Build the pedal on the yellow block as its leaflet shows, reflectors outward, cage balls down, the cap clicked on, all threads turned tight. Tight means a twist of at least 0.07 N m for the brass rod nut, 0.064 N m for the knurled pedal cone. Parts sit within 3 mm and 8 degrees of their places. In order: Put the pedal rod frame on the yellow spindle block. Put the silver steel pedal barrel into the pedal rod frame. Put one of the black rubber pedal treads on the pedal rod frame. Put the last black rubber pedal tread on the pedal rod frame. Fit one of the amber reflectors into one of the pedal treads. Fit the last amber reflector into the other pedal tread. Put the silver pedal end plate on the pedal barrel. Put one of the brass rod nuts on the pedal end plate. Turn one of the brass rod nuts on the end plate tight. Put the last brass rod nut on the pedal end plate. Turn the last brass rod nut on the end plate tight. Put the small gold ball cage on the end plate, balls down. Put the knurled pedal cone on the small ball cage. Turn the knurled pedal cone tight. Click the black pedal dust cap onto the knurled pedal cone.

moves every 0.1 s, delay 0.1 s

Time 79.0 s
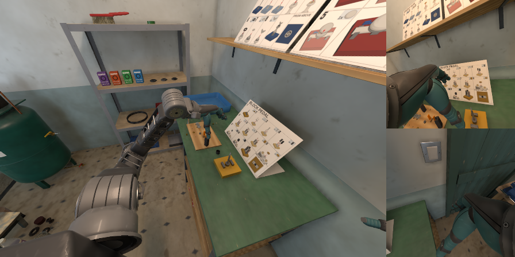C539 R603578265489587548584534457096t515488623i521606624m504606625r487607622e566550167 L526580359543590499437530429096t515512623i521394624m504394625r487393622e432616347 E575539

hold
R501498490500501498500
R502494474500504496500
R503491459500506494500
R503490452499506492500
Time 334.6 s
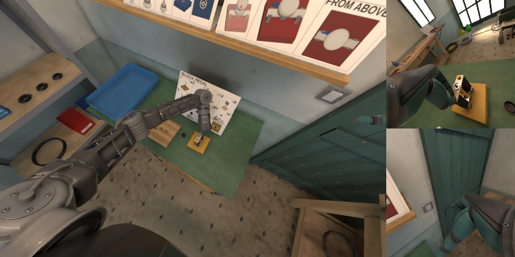C564 R605556285501582557600500499096t515488623i521606624m504606625r487607622e618546181 L514674333500600499480501598001t515464623i516442625m507455563r490458556e442611309 E531564

L500500500500487500500t500501500e485502501
L500500500501464500500
L498501500501449500500
L498501499500444499500
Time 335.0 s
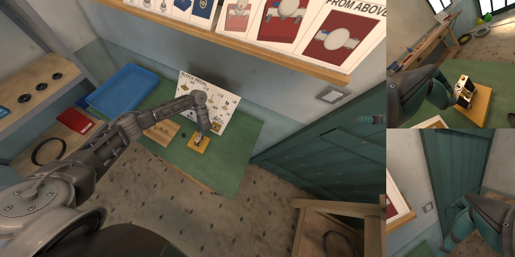C564 R605555285500582557600500499096t515488623i521606624m504606625r487607622e618546181 L514674334499600500448499585002t515466624i516441625m507456563r490458556e435612309 E531564

L500500500500443499500
L500500500500445499500e457514477
L500499500501447498500e471524466
L500499500501448499500e481526464
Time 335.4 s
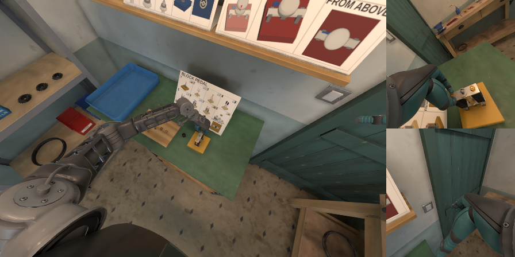C564 R605555285500582557600500499096t515488623i521606624m504606625r487607622e618546181 L514674334499600500402499520003t515466623i516440625m507456563r490458556e414619301 E531564

L500500500500454499500
L501499502501473499500
hold
hold
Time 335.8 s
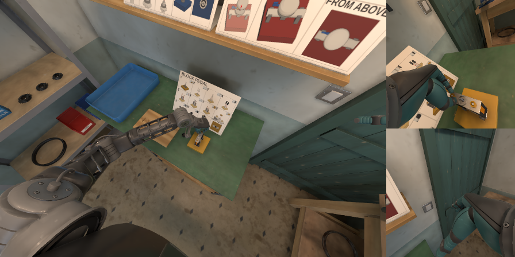C564 R605556285500582557600500499096t515488623i521606624m504606625r487607622e618546181 L514674334500600500406500467003t515466624i516441625m507456563r490458556e409628290 E531564

L500500500500500500500
hold
Li499500500m499500511r500502510
Lt500496499i500504499m499500509r500502508
Lt500497499i500503499m500500504r500500504
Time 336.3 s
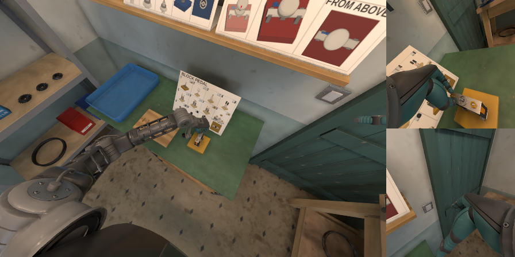C564 R605556285501582557600500499096t515488623i521606624m504606625r487607622e618546181 L514674334500600500406500467003t515466624i516441625m506457569r490460562e409628290 E531564

L500500500500501500500m500500498r500499498
L500500500500506500500m500500497r500500497
L499500500500522500500t500497500m500500497r500500497
L500500500500539500500r500499498
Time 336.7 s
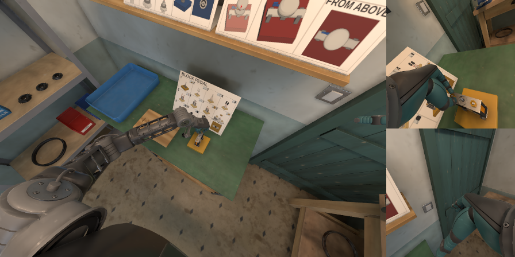C564 R605556285501582557600500499096t515488623i521606624m504606625r487607622e618546182 L514674334500600500402500482002t515466623i516442624m506456569r490459561e409626292 E531564

L500500500500549500500t501496499e513473535
L500500500500552500500t501495498i501504499m500499498r500499499
L499499502499554500500t501494498i501505499m500500497r500499498
L501500499499557500500t499494498i501507498m500500497r500499497
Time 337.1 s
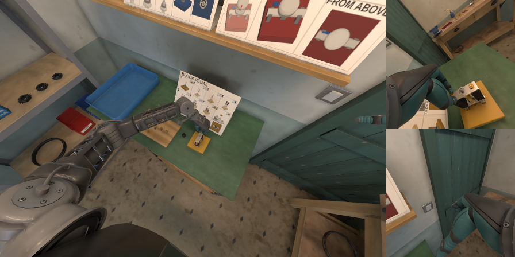C564 R605555285501582557600500499096t515488623i521606624m504606625r487607622e618546182 L514674334500600501416500555001t516464623i516441625m506456566r490458559e420617304 E531564

L502499500499557500500t499493498i501508497m500499497
L501499500499556501500i501508497e557479515
L501499500499541501500t499492498r500500499
L501498501500518501500
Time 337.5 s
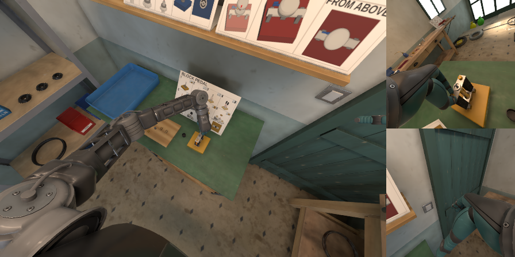C564 R605556285501582557600500499096t515488623i521606624m504606625r487607622e618546182 L514674333500600499473501596001t516464623i516442624m507455563r490457557e437612309 E531564

hold
hold
hold
hold
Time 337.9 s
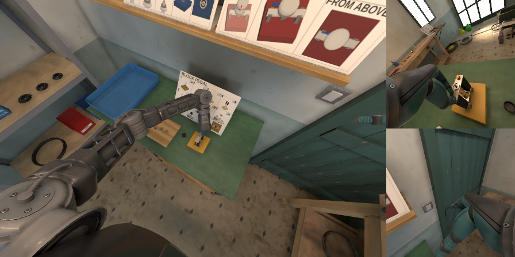C564 R605556285501582557600500499096t515488623i521606624m504606625r487607622e618546181 L514674333500600500480500598001t516464624i516442624m507455563r490457556e442610310 E531564

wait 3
L501499501t500495498i501506498
L502499501500496499500t500499500i500501500
L502499501500477499500t500501500i500499500
L500500500500456500500
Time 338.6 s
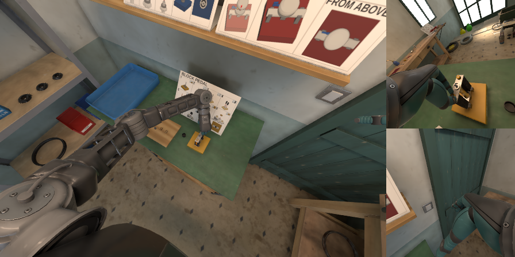C564 R605556285501582557600500499096t515488623i521606624m504606625r487607622e618546181 L514674334500600500478500598001t516464624i516442624m507455563r490457556e441610310 E531564

L498502499500445500500
L498501499500443500500
L499501500500444499500
L500501499500446499500e463519473
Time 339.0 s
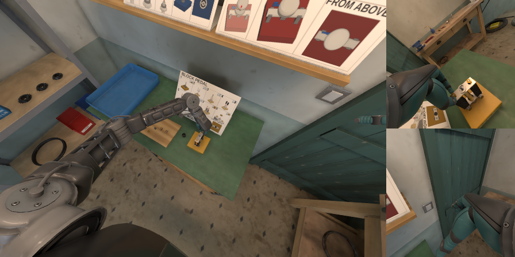C564 R605556285500582557600500499096t515488623i521606624m504606625r487607622e618546181 L514674334499600500418499557004t515466624i516441624m507455563r490457556e421616305 E531564

L500500498500449499500e479533460
L501500499500450499500e490533459
L500500500501462499500i500501500
L500500501501483500500
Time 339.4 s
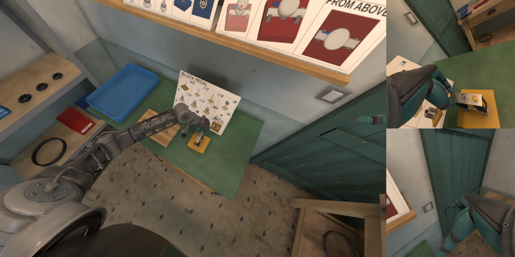C564 R605556285500582557600500499096t515488623i521606624m504606625r487607622e618546182 L514674334500600499402499482004t515466624i516441624m507455563r490457556e411627291 E531564

hold
Lt501498500
hold
Lt501497499
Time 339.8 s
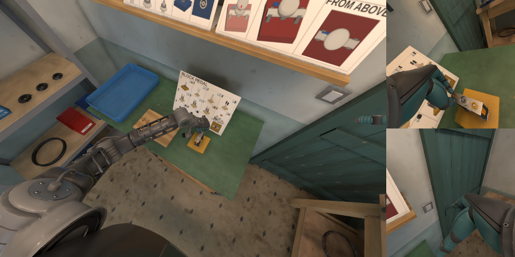C564 R605556285501582557600500499096t515488623i521606624m504606625r487607622e618546181 L514674334500600500405500468003t516466624i516441625m507455563r490457556e410629288 E531564

hold
L500502499
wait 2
L500501499t499500500i499498500m500501503r500501502
Lt500498500i500501500m500502511r500502510
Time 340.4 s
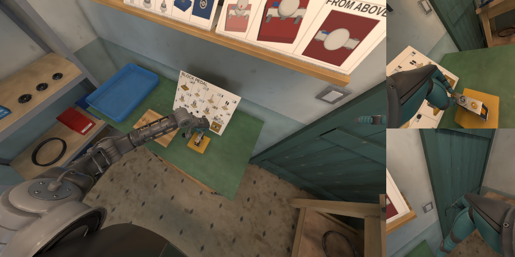C564 R605556285500582557600500499096t515488623i521606624m504606625r487607622e618546181 L514674334500600500405500468003t516466624i516441625m507455563r490457556e410629288 E531564

Lt500494498i501506498m500501508r500502507
Lt501490497i502510497m500500501r500500501
L500500500500504500500m500500497
L500500500500522500500m500500497
